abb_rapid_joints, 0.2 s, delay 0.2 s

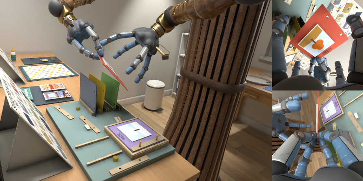R joints 59 64 -105 91 118 -72 101, 558 -136 307, -35 72 -59, 3 -62 -78, 2, tips 0 -11 177, 11 0 178, 0 10 178, -10 -1 178. L joints 28 68 -130 131 1 -88 14, 501 -36 296, 68 -23 -70, 32 95 0, 195, tips 0 110 179, 110 0 179, 0 -110 179, -110 0 179. Torso joints 619. Base. Camera 979 675 531, -58 -72 -38, -80 59 10
T_ROB_R: MoveAbsJ [58.8,63.9,-105.2,91.0,118.3,-71.9,100.8], vmax, fine, tool0;
T_ROB_R: g_MoveTo 1.7;
T_ROB_R: Set_thumb [0.0,-10.9,177.4];
T_ROB_R: Set_index [10.8,0.3,178.0];
T_ROB_R: Set_middle [0.5,10.3,178.3];
T_ROB_R: Set_ring [-10.0,-0.6,178.5];
T_ROB_L: MoveAbsJ [27.5,68.0,-129.8,131.2,1.1,-87.6,13.6], vmax, fine, tool0;
T_ROB_L: g_MoveTo 195.4;
T_ROB_L: Set_thumb [0.0,109.8,179.2];
T_ROB_L: Set_index [109.6,0.1,179.2];
T_ROB_L: Set_middle [-0.3,-110.0,179.3];
T_ROB_L: Set_ring [-110.1,-0.1,179.2];
Set_torso [619.4];
Set_base [0.0,0.0,0.0];

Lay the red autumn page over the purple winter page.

T_ROB_R: MoveAbsJ [58.8,63.9,-105.1,90.9,118.3,-71.9,100.7], vmax, fine, tool0;
T_ROB_R: g_MoveTo 0.0;
T_ROB_R: Set_thumb [0.0,9.9,162.4];
T_ROB_R: Set_index [-21.2,0.4,153.9];
T_ROB_R: Set_middle [-2.4,-21.7,155.2];
T_ROB_R: Set_ring [23.0,2.3,154.4];
T_ROB_L: MoveAbsJ [27.2,67.9,-130.1,127.6,0.1,-84.0,13.4], vmax, fine, tool0;
T_ROB_L: g_MoveTo 193.0;
T_ROB_L: Set_thumb [0.0,107.3,179.2];
T_ROB_L: Set_index [107.3,0.1,179.2];
T_ROB_L: Set_middle [-0.3,-107.1,179.4];
T_ROB_L: Set_ring [-107.1,-0.1,179.3];
Set_base [0.0,-0.1,0.0];
